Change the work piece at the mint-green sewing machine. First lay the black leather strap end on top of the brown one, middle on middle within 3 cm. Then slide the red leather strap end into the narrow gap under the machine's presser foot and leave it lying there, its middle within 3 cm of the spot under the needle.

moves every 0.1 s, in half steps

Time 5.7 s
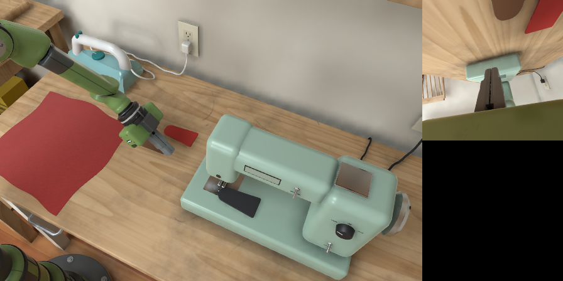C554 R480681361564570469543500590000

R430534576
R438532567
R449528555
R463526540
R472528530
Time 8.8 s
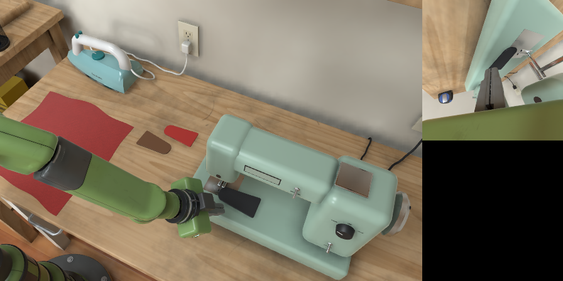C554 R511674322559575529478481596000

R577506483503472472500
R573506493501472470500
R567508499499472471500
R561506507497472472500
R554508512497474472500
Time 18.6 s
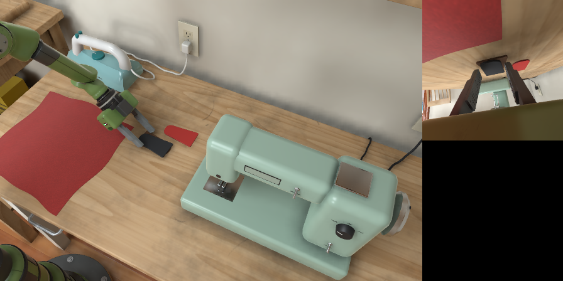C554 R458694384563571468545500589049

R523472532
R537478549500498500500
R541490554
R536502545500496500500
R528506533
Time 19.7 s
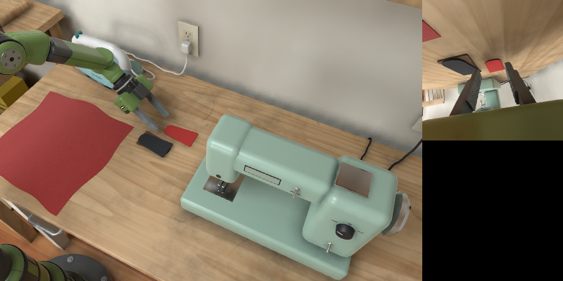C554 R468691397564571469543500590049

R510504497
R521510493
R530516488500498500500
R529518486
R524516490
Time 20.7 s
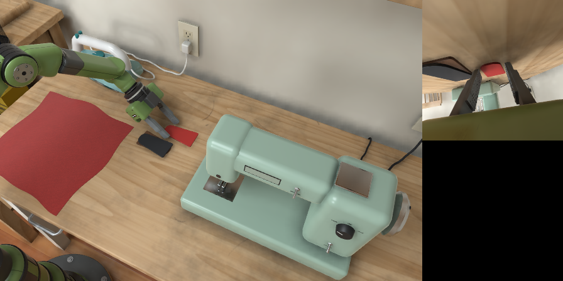C554 R476696394564571470543500590048

R502502499500500500479
hold
hold
hold
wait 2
R500502500
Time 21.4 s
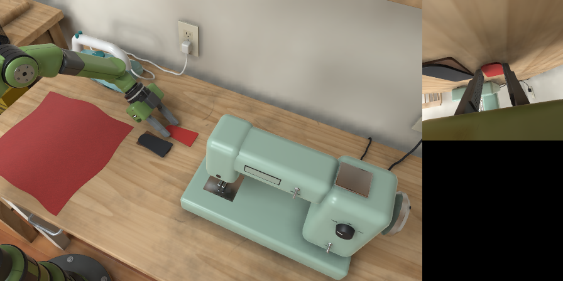C554 R476696394564571470543500590039

hold
R499498498500500500490
R503488491500500500490
R511472482
R521448468
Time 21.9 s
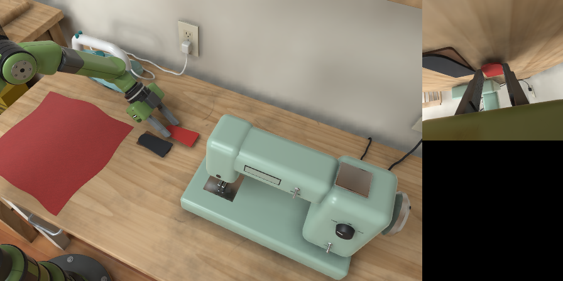C554 R477694392564571470543500590038

R527432455
R530426444
R533436432
R535450419
R535468407
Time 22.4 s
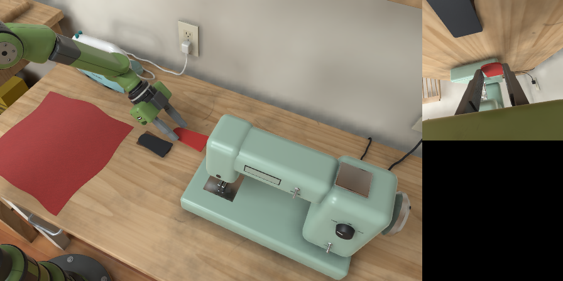C554 R485678375564571470543500591038

R530486400
R524498401
R514506415
R505506431
R496508451
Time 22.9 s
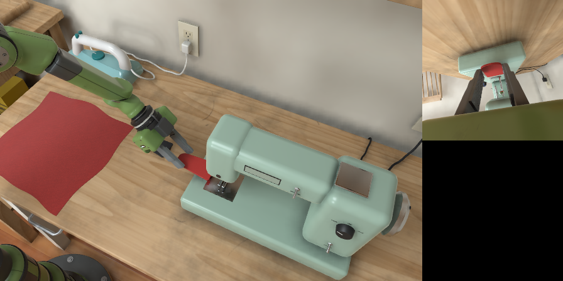C554 R489678355564571470542500591038

R497506472
R498504486
hold
hold
hold
R511504496
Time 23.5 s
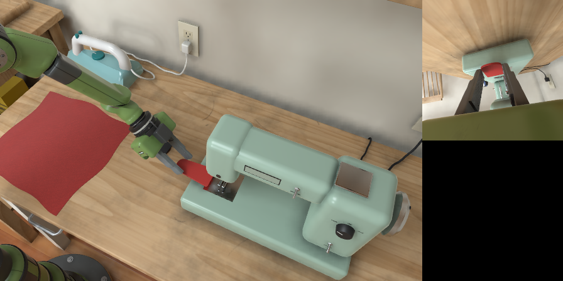C554 R488678352564571470543500590038

R524508490
R538510481500498500500
R549508477
R555506476
R555504474
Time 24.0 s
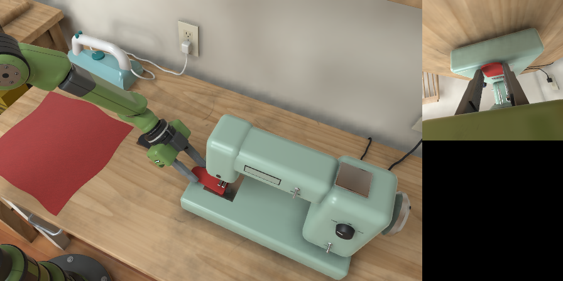C554 R499680347564571470542500591038

R549502477500498500500
R542502480
R529500486
R518500492
R510500497
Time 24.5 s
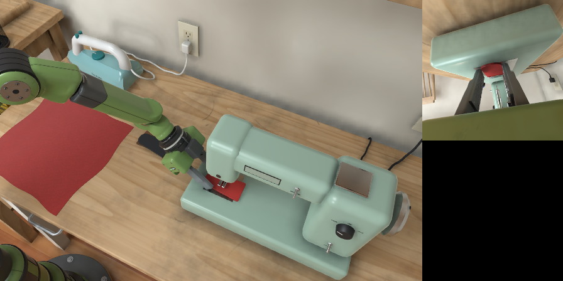C554 R507681343564571471541500591038

R504500499
hold
hold
R500500500500500500512
hold
hold
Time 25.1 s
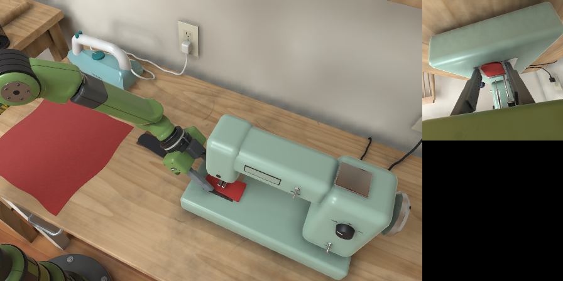C554 R507681343564571471541500591050

hold
R489496506
R471486514
R449468525500500500503
R433450533
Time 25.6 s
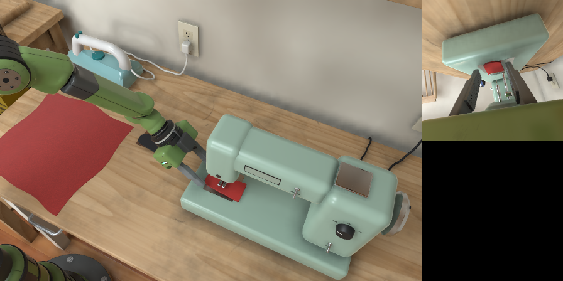C554 R500677346564571471541500591052

R427438534
R427434534
R442444528
R458462520
R478480509
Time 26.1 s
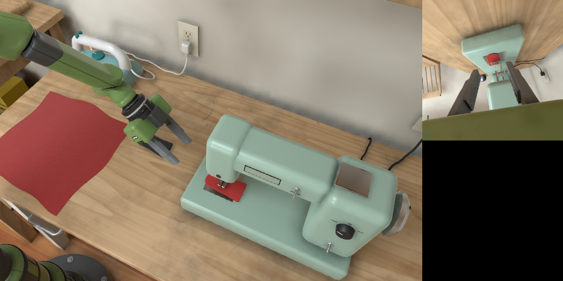C554 R486664353564571471541500591053

R490492503
hold
hold
R500500500
hold
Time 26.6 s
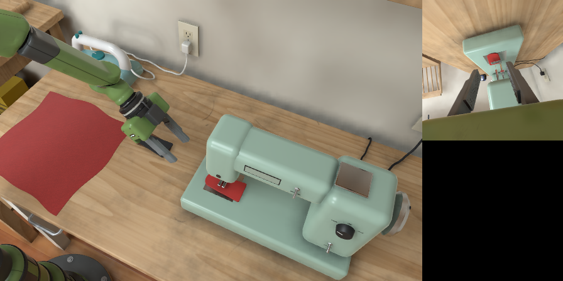C554 R486663353564571471541500591053

hold
hold
hold
hold
hold
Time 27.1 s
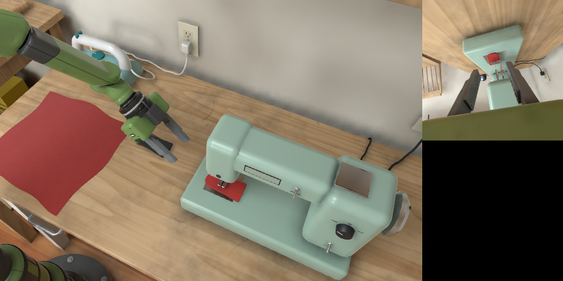C554 R486663353564571471541500591053

done
